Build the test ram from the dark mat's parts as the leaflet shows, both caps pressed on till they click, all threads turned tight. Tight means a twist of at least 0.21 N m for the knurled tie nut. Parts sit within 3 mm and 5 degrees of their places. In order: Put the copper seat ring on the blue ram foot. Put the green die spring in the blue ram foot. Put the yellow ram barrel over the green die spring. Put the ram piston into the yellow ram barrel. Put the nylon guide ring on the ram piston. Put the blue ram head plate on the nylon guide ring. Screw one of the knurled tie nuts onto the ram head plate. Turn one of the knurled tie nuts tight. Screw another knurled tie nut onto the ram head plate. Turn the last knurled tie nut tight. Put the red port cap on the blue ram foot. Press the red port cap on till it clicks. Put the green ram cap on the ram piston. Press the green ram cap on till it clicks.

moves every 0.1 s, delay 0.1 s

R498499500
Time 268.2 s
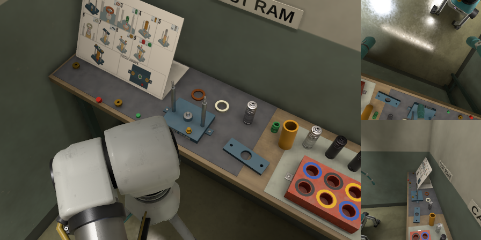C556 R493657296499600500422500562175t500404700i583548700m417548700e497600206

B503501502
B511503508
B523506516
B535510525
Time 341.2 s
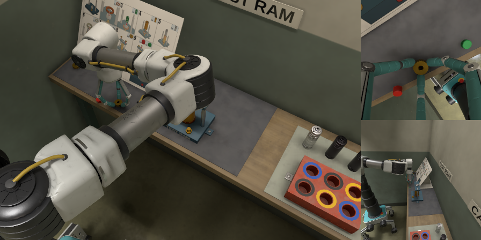C556 R446731428500600500497500400023t500482699i516509699m484509699e507632365

R506450497
R513442494
R523439491500499500500i488494496m512493496
R533443487
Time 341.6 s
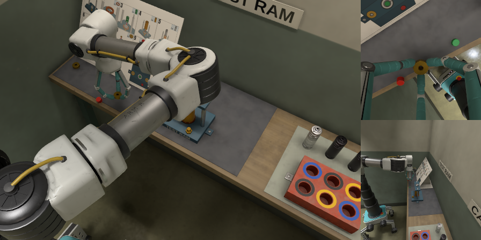C556 R448717427500600500497500400022t500482699i515509699m485509699e510624363

R543450483
R549457481499499500500t500508498i489494496m511493496e529479461
R554464479499498500500e528483459
R557468479e528486455
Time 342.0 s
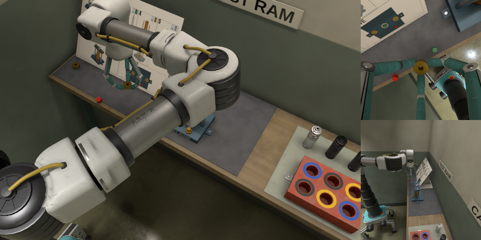C556 R461700423500600500498500400023t500482699i515509699m485509699e519616352

R557471478
R558471478500499499500
R558472478499498499500
R558471478
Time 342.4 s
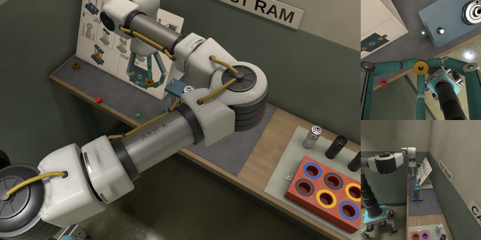C556 R480690416500600500499500400023t500482699i515509699m485509699e528612338

R558471478499498500500e515494459
R559473478
R560476477500498500500t500507497i490495496m510494496
R556487478
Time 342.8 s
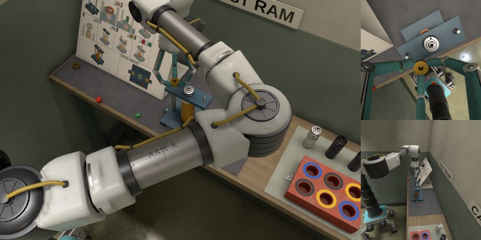C556 R501681409500600500501500400023t500482699i515509699m485509699e533610324

R550502481
R536514486500499499500t500508498i488493496m512493496
R521521491t500509498
R508517496i487493496m513492496
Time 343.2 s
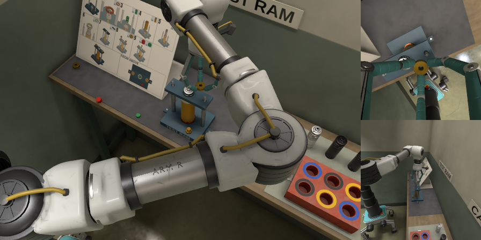C556 R518680403499600500503500400023t500482698i515509699m485509699e537612313

R501510498
R498503500500500499500
hold
hold
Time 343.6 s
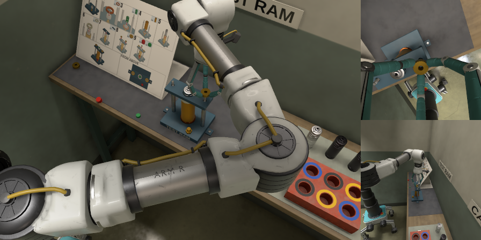C556 R521685402500600500503500400022t500482699i515509699m485509699e537614312

R498499499
hold
R498501499
R498503499
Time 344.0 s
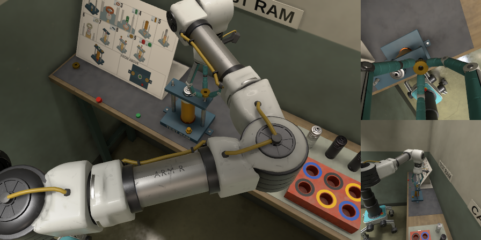C556 R521685402500600500503500400022t500482699i515509699m485509699e537614312

R498505499
R499506499
R499506499e500499499
R499506499
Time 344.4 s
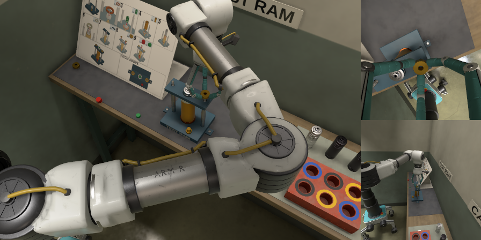C556 R521687402501600500503500400022t500482699i515509699m485509699e537615312

R498505499
R498505499
R498506499
R499506499
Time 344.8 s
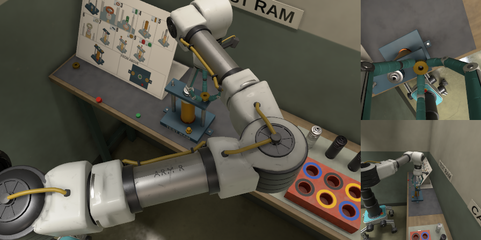C556 R521689402501600500503500400022t500482699i515509699m485509699e537614312

R499506499
R498505499
R498498499
hold
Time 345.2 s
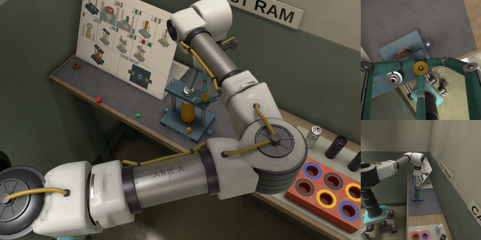C556 R521691402501600500503500400022t500482699i515509699m485509699e537615312

hold
hold
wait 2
R498499499500522500500t500509498i488494496m512494496
R498499499500545500500t500508498i489495496m511494496
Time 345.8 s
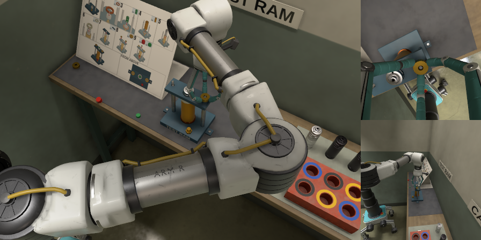C556 R521691402501600500503500400022t500482699i515509699m485509699e537615312

R499499499500563500500t500507498m509494496e500500500
R499499499500568500500i489497497m508494497
R499499499500570500500t500506498i490497497m507494497
R498499499500570500500i490497497m508494497e500499499
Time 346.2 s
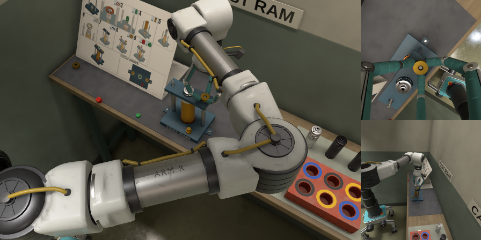C556 R521691402500600499448500414023t500482699i515508699m485509699e537615312

R498499499500571500500t500507498m509494497
R498499499500570500500t500508498i488495496m511493496
R499499499500570500500t500509498i487495496m512492496
R499499499500570500500t500509497e500498499
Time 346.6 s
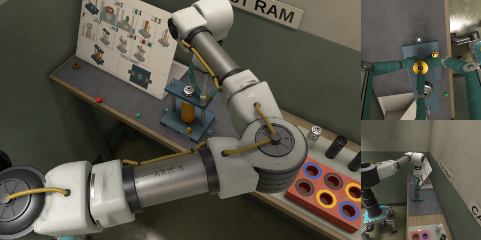C556 R520691402500600500403499478023t500482699i515508699m485509699e537615312

R499499499500571500500
R498499499500571500500
R498499499500571500500
R498499499500570500500e500500500
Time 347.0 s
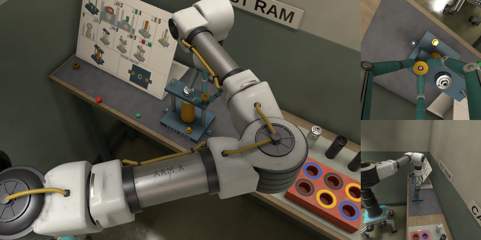C556 R521691402499600500416499554022t500482698i515509699m485509699e537614312

R499499499500570500500
R499499499500570500500
R499499499500571500500
R498499499500571500500t500508498i487493495m513492495e500499499
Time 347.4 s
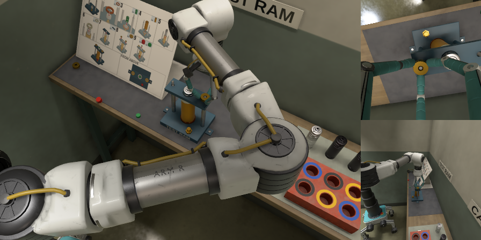C556 R521691402499600500480499598022t500482698i515509699m484509699e537614311

R498499499500571500500
R498499499500570500500
R498499499500570500500e500498499
R498499499500570500500
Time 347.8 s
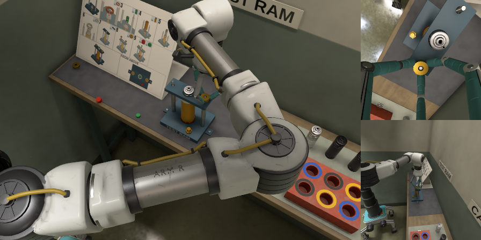C556 R521691402500600501557500582022t500482698i515509699m485509699e537614311

R498499499500570500500
R498499499500571500500
R498499499500571500500e500500500
R498499499500571500500
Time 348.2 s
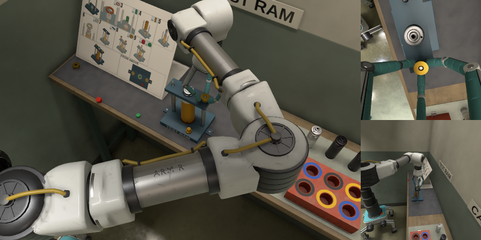C556 R521691402500600500599500516022t500483698i515509699m485510699e537614312

R498499499500570500500
R498499499500563500500t500506499i489496497m508493497
R498499499500525500500t500502499i496499499m503498499e500499499
R498499499500481500500t500499500i501500500m499500500
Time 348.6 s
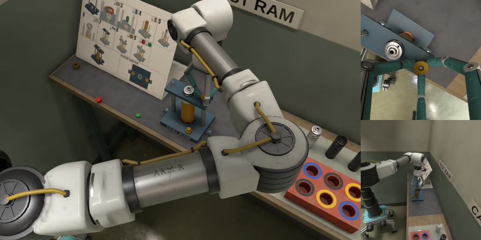C556 R521691402500600500581500441023t500482699i516509699m485509699e537614312

R498499499500446500500t500499500i501501500m499501500
R499499499500432500500t500498500i501500500m499501500
R499499499500428500500i501499500m499501500e500500499
R499498500501427500500t500499500
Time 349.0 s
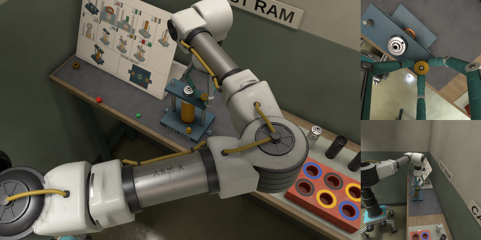C556 R520691402500600500596500474027t500481699i518511699m484510699e537614312

R499498500501427500500
R499498499500427500500m499501500
R499499499500427500500i500501500m499501500e500500501
R499499499500427500500t500499500
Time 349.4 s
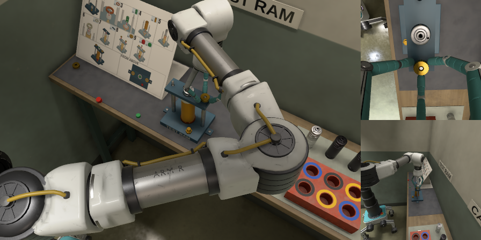C556 R521691402500600501585500553028t500480699i518510699m483511699e537614311

R498498500500427500500i501501500m499500500
R498498499500427500500t500498500m499500500
R499498499500427500500t500499500m499500500
R499499499500427500500t500499501e500501500
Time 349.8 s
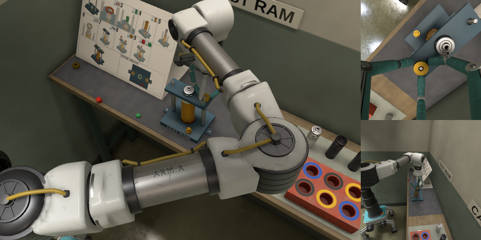C556 R520691402499600500517500598031t500478699i519511699m481511699e537614312

R499499499500427500500m499500500
R498499500500427500500
R498499500500427500500e500501500
R498499500500427500500
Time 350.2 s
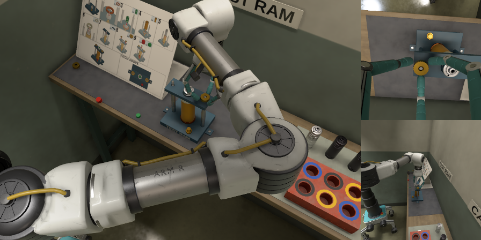C556 R521691402499600500439500579032t500477700i519511699m480511699e537614312

R498498499500427500500
R498498499500427500500e500500500
R498498499501427500500
R499499499501427500500
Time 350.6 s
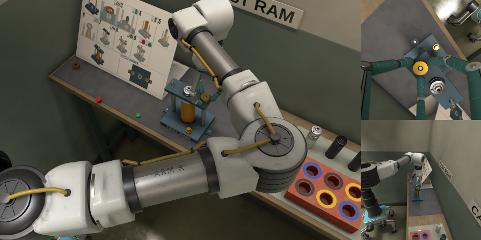C556 R520691402499600499400499508032t500477700i519511699m480511699e537615312

R499499499501427500500
R499499499500427500500e500501500
R498498500500427500500
R498498500500427500500t500503500i498499500m502499500
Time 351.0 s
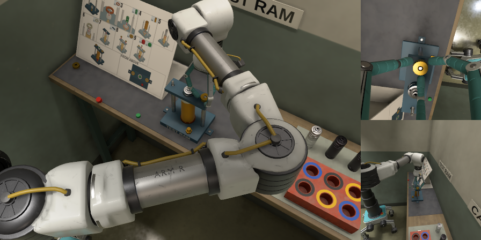C556 R521691402500600500427499432032t500477700i519511699m480511699e537615312

R498498499500427500500t500504500i497498500m504498500e500500499
R499499499500430500500t500502500i499499500m501499500
R499499499500450500500t500506498i493496498m506496498
R498499499501472500500t500510496i489494496m511494496
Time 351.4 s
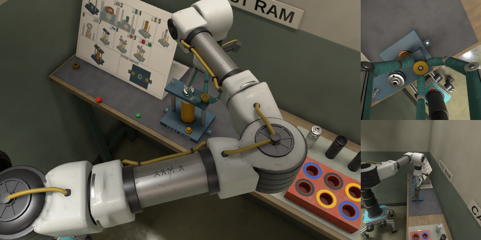C556 R521691402500600499501499400027t500480700i517510699m483510699e537615312

Rt500511496i486492495m513493495
Rt500510497i488492496m512494496
hold
hold
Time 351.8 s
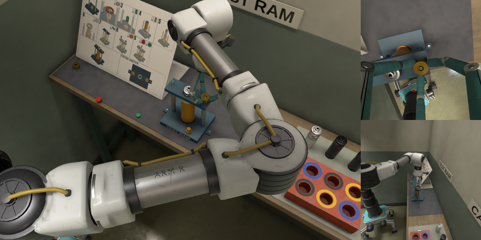C556 R521691402500600500525500403023t500482698i515509699m485508698e537615312

R498498499500523500500
R498498499500546500500
R498498499500565500500e500500500
R499498499500571500500
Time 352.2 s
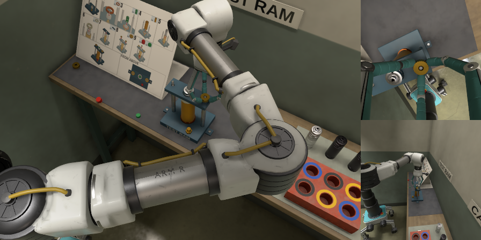C556 R521691402500600500496500400023t500482698i516508699m485509698e537616312

R499498499499573500500
R499498499499574500500e500499500
R498498499499574500500
R498498499500573499500
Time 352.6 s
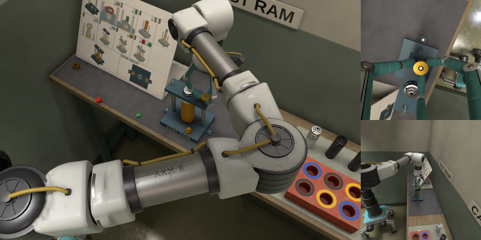C556 R521691402499600499424499435023t500482698i516508699m485509698e537615312

R498498499500573499500e500498498
R498498499500573500500
R498498499500573500500m510492497
R498498499500573500500e500498499
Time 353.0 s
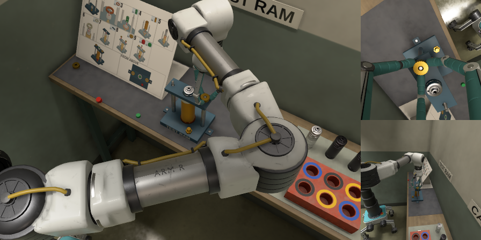C556 R521691402499600500401499513023t500482699i516508699m485509698e537615312

R498498499500573500500
R498498499500573500500
R499498499500573500500
R499498499500573500500m512493496e500499499
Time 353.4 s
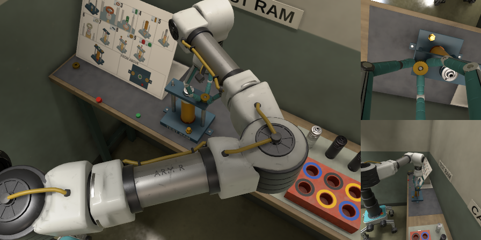C556 R521691402499600500443499582023t500482699i515509699m484508699e537614312

R498498499500574500500
R498498499500574500500
R498498499500574500500
R498498499500573500500t500507498i490494496m509494496e500498499
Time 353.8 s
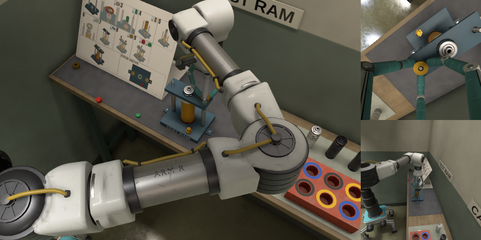C556 R521691402499600500523500597023t500482699i515509699m485509699e537614311

R498498499500573500500t500505499i492496497m507495497
R498497499500573500500
R498497499500573500500
R498498499500573500500i492495497e500499499
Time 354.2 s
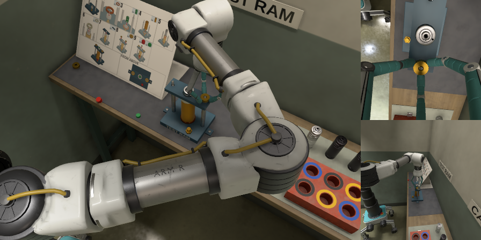C556 R521691402500600501587500549023t500482699i516509699m484509699e537614311

R498498499500573500500
R498498499500573500500
R498498499500573500500t500506498i490495496m508494497
R498498499500566500500t500505499i492496498m506495498e500499500
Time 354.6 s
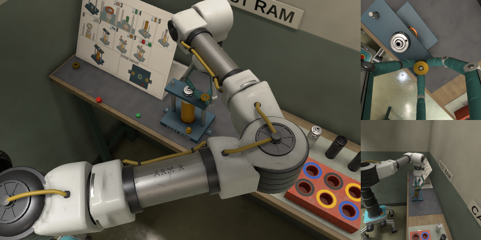C556 R521691402500600500595500469023t500482699i516509699m485509698e537613311

R498497499500527500500t500502499i497499499m502498499
R498497499500483500500t500499500i501500500m499500500
R498498499500447500500t500499500i501501500m499501500
R499498499500432500500t500498500i502500500m498501500e500501500
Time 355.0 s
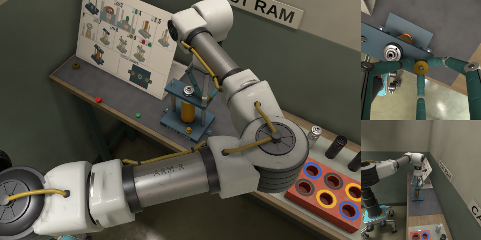C556 R520691402500600500584500446026t500481699i517510699m484509699e537613312

R499499499500428500500t500498500i501500500
R499498499500427500500m499501500
R499498499501427500500t500499500i501501500
R499499499501427500500t500499500m499501500e500500499
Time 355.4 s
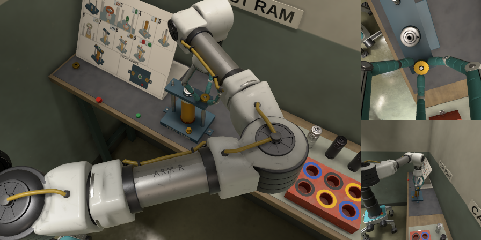C556 R520691402500600500597500524029t500479699i518510699m482511699e537613312

R499499499500427500500t500499500
R498499500500427500500
R498498500500427500500t500499500m499500500
R498499500500427500500m499500501e500501501
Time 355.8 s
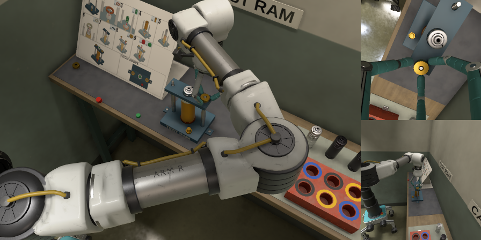C556 R520691402499600500547500588031t500478699i519511699m481511699e537614311

R499499499500427500500
R499498499500427500500
R499499499500427500500
R499498499500427500500e500500500
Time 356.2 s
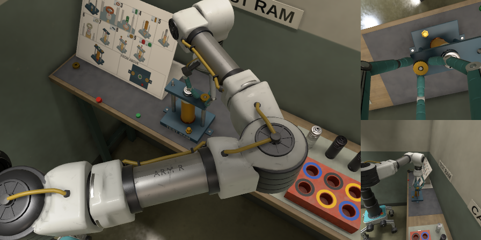C556 R520691402499600500467500594032t500477699i519511699m480511700e537614312

R499499499501427500500
R498498499501427500500
R498499499500427500500
R498499499500427499500e500501500
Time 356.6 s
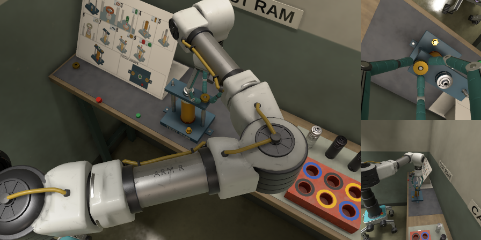C556 R521691402499600500408499539032t500477699i519511699m480511700e537614312

R498499500500427500500
R498498500500427500500
R498498499500427500500
R499498499500427500500e500500499
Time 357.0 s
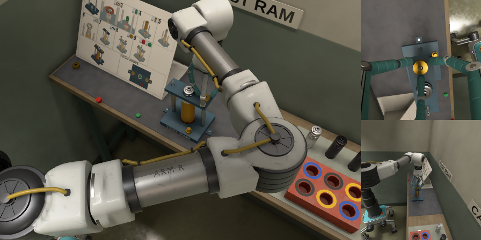C556 R520691402500600499409499458032t500477699i519511699m480511700e537615312

R498499499501427500500
R498498499501427500500t500501500i498499500m503498500
R498498499501427500500t500504500i497498500m504498500
R499499499500430500500e500500500
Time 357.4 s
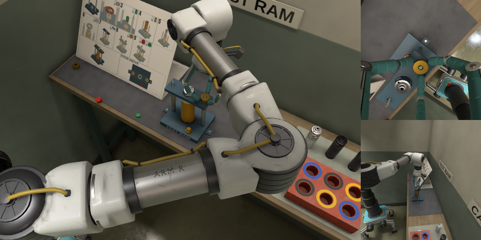C556 R520691402500600500470500405030t500478699i518510699m482511700e537615312

R499499500500450500500t500501500m502499499
R499499500500472500500t500504499i493496498m507496498
Rt500508498i488493496m513493496
Rt500510497i486491495m515492495
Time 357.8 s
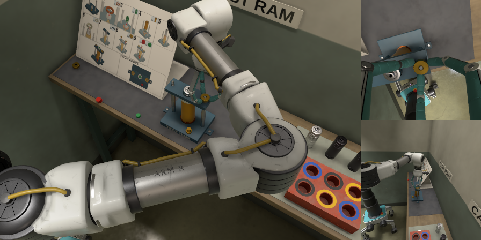C556 R520691402500600500524500403025t500481699i516510699m484508699e537615312

hold
Rt500505498i492494497m509496497
R499498499500513500500t500504499i493494497m509497497
R499498499500535500500
R499498499500556500500i492494497
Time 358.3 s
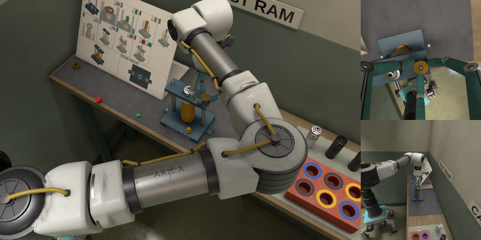C556 R521691402500600500522500403024t500481698i516510699m484508699e537615312

R499498499500568499500e500500500
R498498500500571499500t500505498i490498497m508493497
R498498500500573499500
R499499499500573500500e500500500
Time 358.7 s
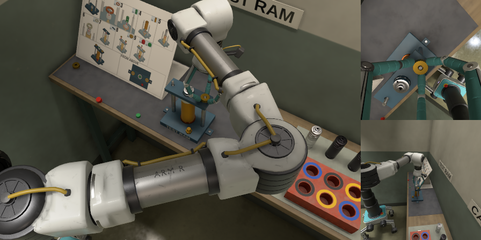C556 R521691402500600500456500410023t500481699i516507699m486510699e537615312

R499498499500573500500i490498497m508492497
R499498499500573500500t500506499
R499498499500573500500i490498497m509491496e500498499
R499499499500573500500t500505499m508492496
